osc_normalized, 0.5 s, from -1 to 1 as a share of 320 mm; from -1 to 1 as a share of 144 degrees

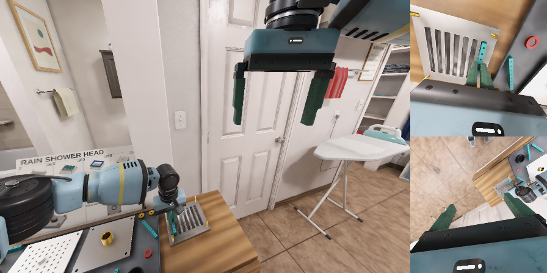R 419 -107 487, 0 0 -100, 0 100 0, 110. L 563 146 36, 0 0 -100, -42 91 -1, 8. Base. Camera 181 3 543, 93 3 -36, 3 -100 0

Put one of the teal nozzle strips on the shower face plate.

[0.000, 0.000, 0.000, 0.000, 0.000, 0.000, -1.00, 0.000, 0.000, -0.024, 0.000, 0.000, 0.000, 1.00, 0.000, 0.000, 0.000]
